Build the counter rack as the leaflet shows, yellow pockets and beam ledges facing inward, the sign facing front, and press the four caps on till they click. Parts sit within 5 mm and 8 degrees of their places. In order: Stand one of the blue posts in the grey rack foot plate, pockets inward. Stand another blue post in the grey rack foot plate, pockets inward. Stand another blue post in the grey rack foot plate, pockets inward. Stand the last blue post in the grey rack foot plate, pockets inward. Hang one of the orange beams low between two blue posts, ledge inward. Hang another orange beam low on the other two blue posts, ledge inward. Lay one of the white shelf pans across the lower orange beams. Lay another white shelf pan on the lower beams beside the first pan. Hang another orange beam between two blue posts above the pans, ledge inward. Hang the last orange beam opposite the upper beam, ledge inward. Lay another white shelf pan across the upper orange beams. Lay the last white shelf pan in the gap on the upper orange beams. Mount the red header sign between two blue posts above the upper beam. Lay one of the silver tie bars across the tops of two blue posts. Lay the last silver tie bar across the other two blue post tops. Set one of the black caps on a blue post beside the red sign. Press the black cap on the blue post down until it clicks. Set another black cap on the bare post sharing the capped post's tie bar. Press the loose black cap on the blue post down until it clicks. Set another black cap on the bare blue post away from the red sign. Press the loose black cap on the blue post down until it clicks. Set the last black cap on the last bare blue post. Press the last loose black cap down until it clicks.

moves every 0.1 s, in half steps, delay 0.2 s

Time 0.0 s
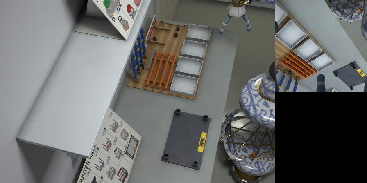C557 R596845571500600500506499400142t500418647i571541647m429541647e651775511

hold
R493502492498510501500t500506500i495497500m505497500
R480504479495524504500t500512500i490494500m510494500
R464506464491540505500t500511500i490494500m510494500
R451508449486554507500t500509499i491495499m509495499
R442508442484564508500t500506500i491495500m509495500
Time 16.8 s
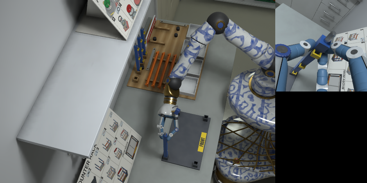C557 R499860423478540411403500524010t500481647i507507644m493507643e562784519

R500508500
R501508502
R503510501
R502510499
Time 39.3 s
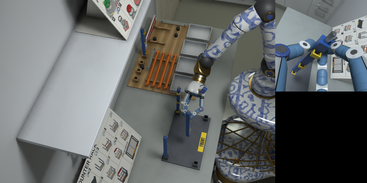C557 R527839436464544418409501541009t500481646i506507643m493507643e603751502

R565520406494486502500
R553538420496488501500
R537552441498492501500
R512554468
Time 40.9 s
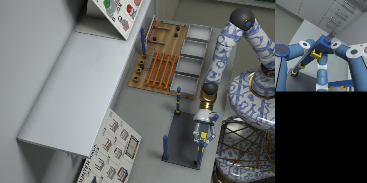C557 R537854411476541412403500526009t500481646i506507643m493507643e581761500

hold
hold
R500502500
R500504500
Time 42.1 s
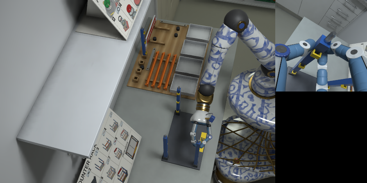C557 R534859412477541412403500525009t500481646i506507643m493507643e576765502

R500508500
R500510500
R501510502
R501510502
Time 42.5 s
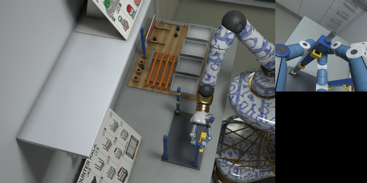C557 R534861412477540411403500525009t500481646i506507643m493507643e574766502

R500510500
R500510500
R500510500
R502510499
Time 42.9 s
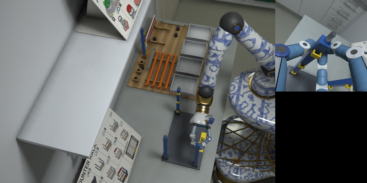C557 R534863412477541411403500525009t500481646i506507643m493507643e572768502

R500506500
R500498500
R500498500
hold
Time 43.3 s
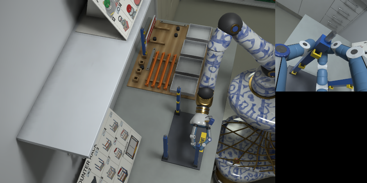C557 R534865412477540411403500525009t500481646i507507643m494507643e571769502

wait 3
Rt500520489i497490496m504490495
Rt500507497i499496499m501496499
Rt500499500i501500500m499500500
Rt500499500i502500500m499500500
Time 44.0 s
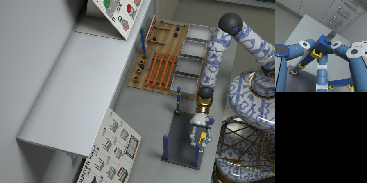C557 R534864412477541412403500525010t500481646i507507643m493507643e571769502

Rt500499500i502500500m498501500
Rt500499499i503501500m498501500
Rt500496500i508503501m492504501
Rt500495500i513505502m490504502
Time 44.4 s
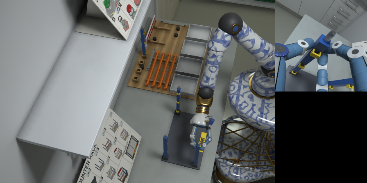C557 R534864412477541412403500525014t500478647i508508644m492508643e571769502

Ri510504502m490503502
Rt500500499i506502502m493502502
R501498504t500502500
R505490520i502500501m497501501
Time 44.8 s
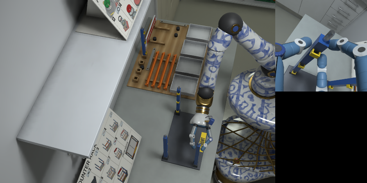C557 R534864412477541412403500525030t500473647i519512645m483511645e571769502

R508476535
R510450541
R508428542t500498500i502501500m498501500
R501424559502504499500
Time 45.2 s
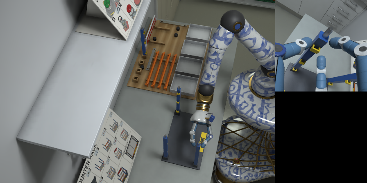C557 R535862416477541412403500525034t500475647i521512646m479512646e575766504

R494434580503510497500
R485448598503514497500
R480462608503514497500
R478474613505516496500
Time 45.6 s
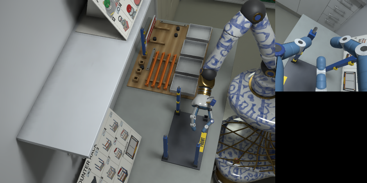C557 R535847429474542413404500529037t500473647i523513646m477513646e594754504

R476482614505516496500
R474488615503518497500
R473492617504520499500
R475494617506522498500
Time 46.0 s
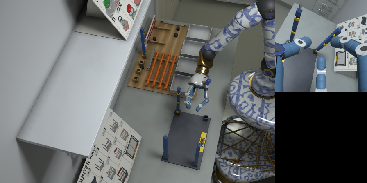C557 R531841453465546418408502540038t500473647i523513647m477513646e606750504

R474498615505526496500
R474502615505530496500
R474504615507534495500
R476508614508540497500
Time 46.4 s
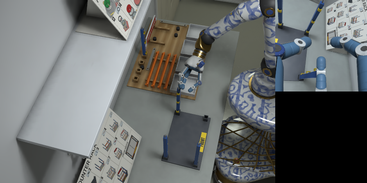C557 R526839475455549425415502552038t500473647i523513647m477513646e608750507

R476512614506544498500
R476514614504546501500
R477516612504548501500
R479518611503548501500
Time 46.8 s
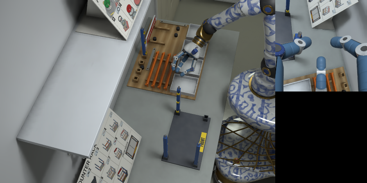C557 R519841503436553444435501576038t500473647i523513647m477513646e610750510

R480518613503546503500
R479518615504544505500
R480520613502542506500
R477520612500540506500
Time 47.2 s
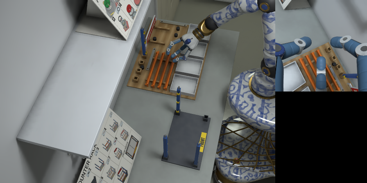C557 R515845525422553466460500592038t500473647i523513647m477513646e609752515

R475520612501540508500
R470522610501540508500
R465526607501540510500
R455528602500540513500
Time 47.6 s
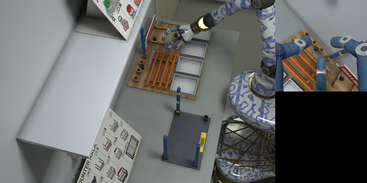C557 R509849553413549494492498600038t500473647i523513647m477513646e604756523

R447532592500540513500
R441532567501532508500
R441530544502520506500
R447526525501510504500
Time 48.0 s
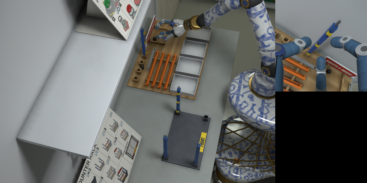C557 R500855576412543519521499598038t500473647i523513647m477513646e595764532

R457522515
R474512505
R490504501
hold
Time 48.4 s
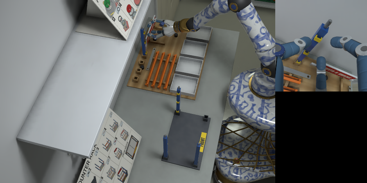C557 R489861583413540527529500596038t500473647i523513647m477513646e585772536

hold
R489504504
R477510508
R473514507
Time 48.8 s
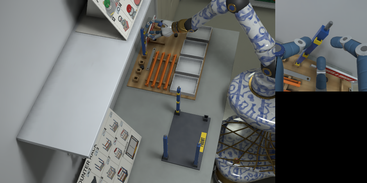C557 R488861584413540527530499595038t500473647i523513647m477513646e585773536

R473512507
R475510509
R479508507t500503500i498499500m502499500
R487506505t500505500i496498500m503498500
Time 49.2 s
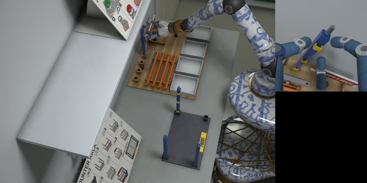C557 R482864585413540527530499596038t500473647i523513647m477513646e581777538

R494502502t500505500m503498500
Rt500505500i496498500m504498500
R500500500t500505500i496497500m504498500
Rt500505500i496497500
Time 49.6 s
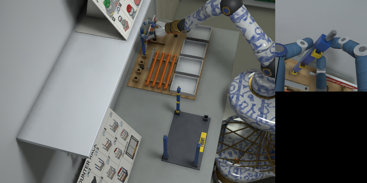C557 R479865586413540527530499596031t500477647i520512647m479512646e579779539

Rt500501500i498499500m504498500
Ri500500499m504497500
Rt500505498i495496498m503497499
Rt500514494i485491492m512493493
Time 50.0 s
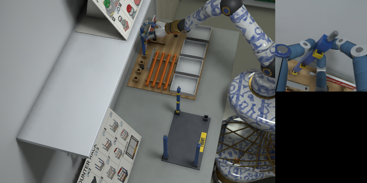C557 R479865586413540527530499595024t500481647i517511647m483510646e579779539

Rt500521489i477486485m520488486
R500496500t500523487i478484484m521486484
R500482500t500523487i486484489m514486489
R500466500i490484492m511485491
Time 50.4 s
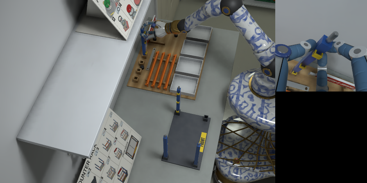C557 R479865586413540527530499595012t500483646i508509643m491509643e579779539

R502456499t500522488i491484492m510485491
R508454497i491483491m510484491
R524454490500502500500
R543458477498504501500i492482491m509484491
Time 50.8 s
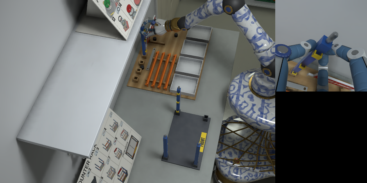C557 R479859586413540527530499595010t500483646i506509643m493509642e582776538

R556460455496514499500
R565462431492522501500t500523487i493482491m508484491
R565470407491526503500
R562478398489526506500t500524487i494482492m506483492
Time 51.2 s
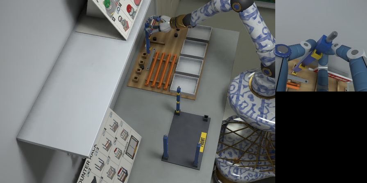C557 R487850581414541531534501594010t500482646i506508643m494508643e589766530

R557484396489526506500
R556486392489528506500
R554488388489530504500t500525486i495482492m505483492
R552492389491532503500
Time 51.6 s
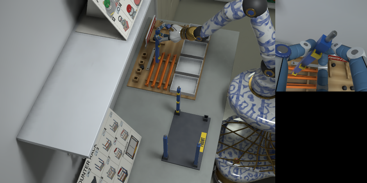C557 R501845561420540544551509585009t500482647i506507643m494508643e596755511

R552492389492534501500i496482493m504483493
R552492387491538499500
R549494386492542496500t500525485i497482493m503482493
R549498386495546493500
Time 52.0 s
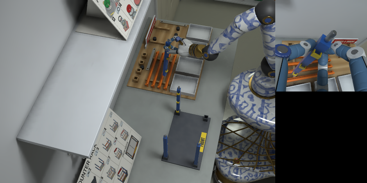C557 R513842538430541559569516571009t500482647i507507643m494508643e604750497

R549498386497550491500m502482493
R551500385498552488500
R552504387499556485500
R552506387503558484500t500526485i498483494m502482494
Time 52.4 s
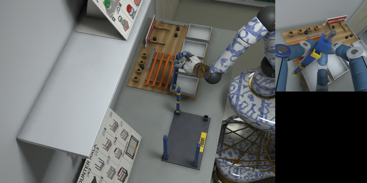C557 R524841514454545576588516544010t500481647i507507643m493507643e602751488

R552514389507560483500
R555522396509560482500
R552536412510552486500
R547546433511542488500
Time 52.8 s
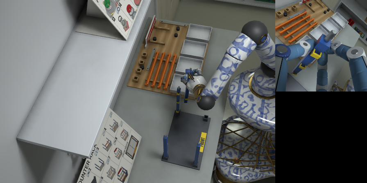C557 R535841493488547588599508510010t500481647i507507643m493507643e586759477

R537548460506526494500
R525542481503512497500
R513524495t500527484
R504508499
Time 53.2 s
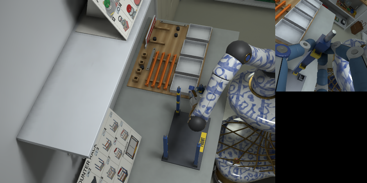C557 R547850476523540589597499475010t500481647i507507643m493507643e574772466

hold
hold
R517502494499498503500
R535506490501496502500
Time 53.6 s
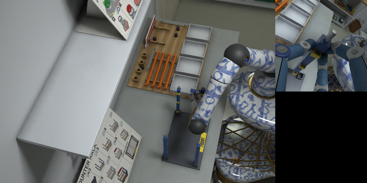C557 R549854475525539589596499474010t500481647i507507643m493507643e572774465

R542506487501496502500
R537504489501496502500
R521500493
R508500497
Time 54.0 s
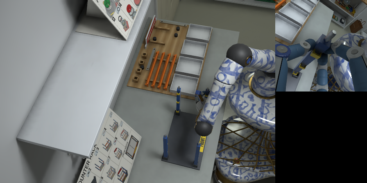C557 R555855473522539589597500476010t500481647i507507643m493507643e575772464

hold
hold
hold
R501502502
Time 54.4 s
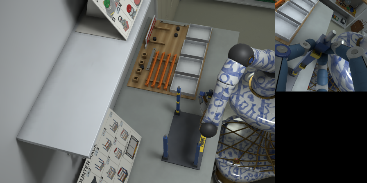C557 R557855472521539590597500477010t500481647i507507643m493507643e576772463

R501504504
R501508502
R500510500
R500510500
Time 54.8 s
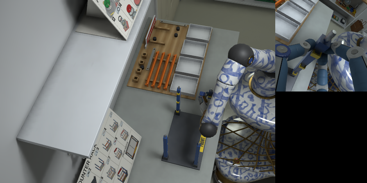C557 R558855473521539590597500477010t500481647i507507643m493507643e576772463

R501508502
R500508500
R500510500
R500510500
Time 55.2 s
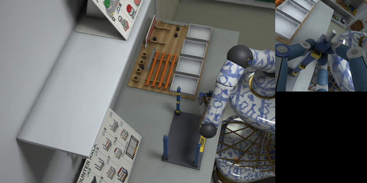C557 R558858473521539590597500477010t500481647i507507643m493507643e575773462

R500510500
R500510500
R500510500
R500510500
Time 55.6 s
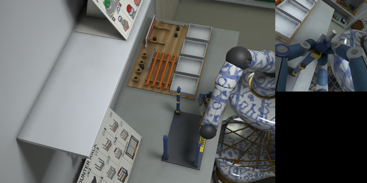C557 R558860473521539590597500477010t500481647i507507643m493507643e574774462

R500510500
R500510500
R500508500
R500508500
